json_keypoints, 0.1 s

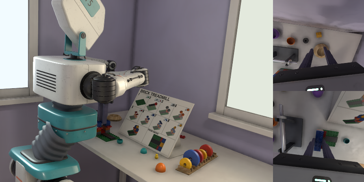R 368 151 82, 0 0 -100, -5 -100 0, 31. L 600 382 114, 0 0 -100, 97 22 0, 46. Base. Camera -641 -1097 584, 70 69 -19, 71 -70 7
{"right": {"points": [367.2, 151.1, 202.0, 368.8, 175.9, 81.9, 366.3, 125.2, 82.1]}, "left": {"points": [599.9, 381.9, 233.9, 632.2, 389.5, 113.9, 567.8, 374.7, 113.9]}, "base": [0.0, 0.0, 0.000]}

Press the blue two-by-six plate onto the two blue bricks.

{"right": {"points": [367.3, 151.2, 201.9, 369.0, 181.0, 81.8, 366.0, 120.2, 82.1]}, "left": {"points": [599.9, 381.9, 233.6, 632.2, 389.5, 113.7, 567.8, 374.7, 113.6]}, "base": [0.0, -0.1, 0.000]}
